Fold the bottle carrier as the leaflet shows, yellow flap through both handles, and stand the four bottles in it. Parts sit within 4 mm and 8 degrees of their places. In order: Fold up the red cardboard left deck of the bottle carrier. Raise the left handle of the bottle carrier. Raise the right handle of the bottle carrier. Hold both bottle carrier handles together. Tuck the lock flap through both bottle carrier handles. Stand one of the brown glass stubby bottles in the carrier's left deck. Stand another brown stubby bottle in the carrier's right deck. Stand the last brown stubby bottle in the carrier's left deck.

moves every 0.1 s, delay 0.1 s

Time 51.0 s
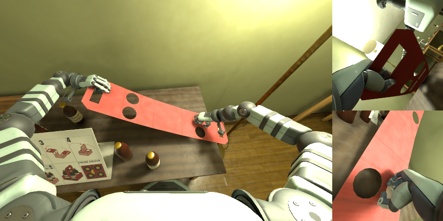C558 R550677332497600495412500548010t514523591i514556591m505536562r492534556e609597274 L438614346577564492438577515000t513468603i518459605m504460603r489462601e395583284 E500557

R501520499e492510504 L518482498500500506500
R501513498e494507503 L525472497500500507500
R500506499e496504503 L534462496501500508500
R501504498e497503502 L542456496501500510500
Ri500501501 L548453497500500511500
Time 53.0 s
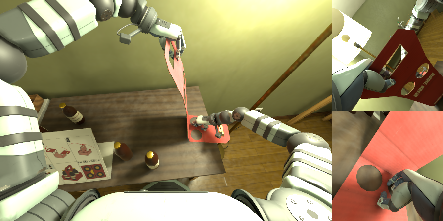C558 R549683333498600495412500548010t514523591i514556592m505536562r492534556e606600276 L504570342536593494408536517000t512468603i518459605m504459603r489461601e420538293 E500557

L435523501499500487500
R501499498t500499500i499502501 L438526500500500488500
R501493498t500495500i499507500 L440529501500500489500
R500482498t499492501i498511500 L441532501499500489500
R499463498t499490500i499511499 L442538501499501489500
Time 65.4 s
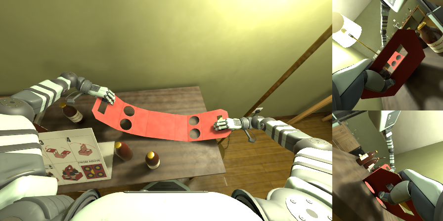C558 R568665322428570504430429493012t513528603i518551605m503554605r489551602e610600271 L433638347539592494410539517000t513468603i518459605m504460603r489461601e400574290 E500557

R490493500500500498500i500496499m500498499
R492493500500500498500t500504499r500499500
R492493500500500498500t500504499i500497499m500498500
R492493499500500498500t500505499i500497499r500499500 L501499499
R492491499500500497500t500506498i500496499m500498500r500499500 L502499499
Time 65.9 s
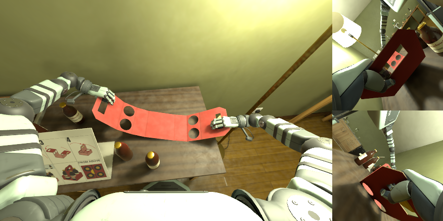C558 R563661322431572504428431493002t514534602i518548604m503551604r489548602e613596270 L433638347539592494410539517000t513468603i518459605m504460603r489461601e400574290 E500557

R491488500500500495500r500498500 L504498498500500501500
R490485500500500493500t500501500i500498500 L506497497500500502500
R489482500499500492500t499499501i499499501m500500501 L508496498500500503500
R489481499499500491500t499498501i500500501m500501501 L510497498500500504500
R488480499500500490500 L511496498500500504500
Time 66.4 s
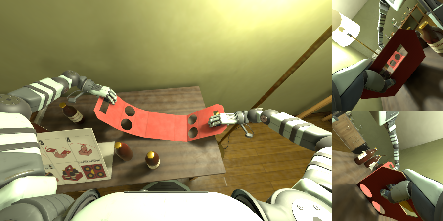C558 R558654323441581503419441494004t513532603i517547605m503551605r489547602e616587269 L436637347535594494408535517000t513468603i518459605m504460603r489461601e400570290 E500557

R488480499500500490500t499495501i500505500r500506500 L510496498501500504500
R488480499499500491500t499493501i500506500m500502500 L509496498501500504500
R490484499499500493500r500505500 L508497498500500503500
R495491499500500496500t500496500
Rr500501500 L501499499
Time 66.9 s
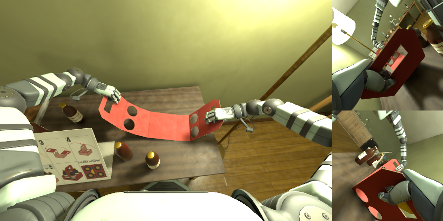C558 R554646323453588503412453494016t512524605i518552605m503552605r489552602e618580268 L440636346530595494406530517000t513468603i518459605m504460603r489461601e402565291 E500557

Rt500501500
R500499499500500500500t500502500
Rt500503500i500499500m500498500r500498500
Rt500506500i500497501m500496501r500495500
Rt500506500r500495500
Rt500506500i500495500m500495500r500495500
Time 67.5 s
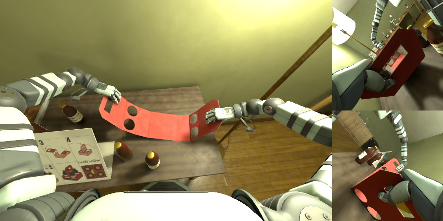C558 R554646323453588503412454495012t512527605i518551606m503550606r489550602e618580268 L440635346530595494406530517000t513468603i518459605m504460603r489461601e402564291 E500557

Rt500506500i500493500m500494500r500495500
Rt500506500i500494500m500494500r500495500
Ri500494500m500495500r500496500
Rt501508497i499496498m500499498r500495500
Rt502521490i499489494m501496496
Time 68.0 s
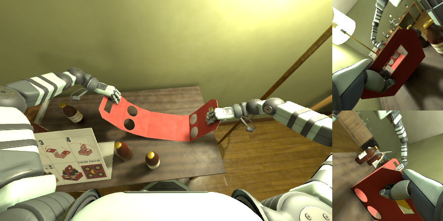C558 R554646323453588503412454495000t513532605i518545606m503543606r489543602e618580268 L440636346530595494406530517000t513468603i518459605m504460603r489461601e402564291 E500557

Rt505533481i498483490m501492495
Rt505534478i499481488m501492495r502494497
Rt504533479i498480488m500490495r502492496
Rt504533480
R499498499i499480489r501493496 L501499498
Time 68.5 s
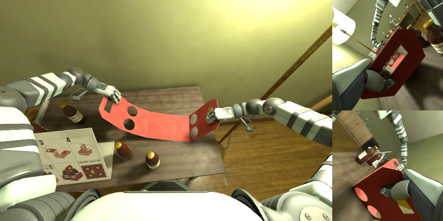C558 R554646323453588503412454494000t513535604i517544605m504543604r490541603e618580268 L440636346530595494406530517000t513468603i518459605m504460603r489461601e402564291 E500557

R498497499500500499500 L502499498
R497494499500500497500 L503499499500500501500
R496493499500500496500 L503498499501500502500
R496492499500501496500 L503498498501500502500
R495491499500501496500 L504497498501500502500
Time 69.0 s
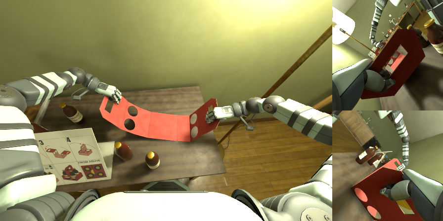C558 R553644323457590503410457494000t513535604i517544605m503542604r489541602e618578268 L441635346528596494406529517000t513468603i518459605m504460603r489461601e402563291 E500557

R494491499500501496500 L505497498500500502500
R491490500500500495500m501492496 L508496499500500503500
R484487500499500493500 L515494499501500507500
R477484501499501490500 L522490498501500510500
R471482500499501488500 L528487498501500513500
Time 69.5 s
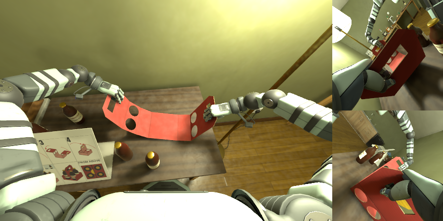C558 R549639323465594502406465494000t513535604i517543605m505542605r489541602e618575269 L445634346522597495404523518000t513468603i518459605m504460603r489461601e405558292 E500557

R468481500499500488500 L531486497501500513500
R467483501500500490500 L532488497501500511500
R468487501500500494500 L530491497501500507500
R470493501500500500500e486503516 L528495497
R473497501500501504500 L526499498500499498500
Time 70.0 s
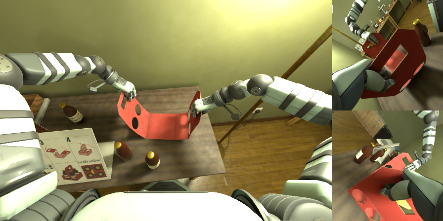C558 R532631324483599501402483495000t513535604i517543605m506542604r489540602e609569281 L461628345502600497402502518000t513468603i517459605m504460603r489461601e418543295 E500557

R474499501500501506500 L526502498499500496500
R474499501501500506500 L525503498499500495500
R476502501501500506500t503533479i499481490r502493496 L522504498500500493500
R478504501500500507500 L518507498500500491500
R481506500500500507500 L512511498499500488500
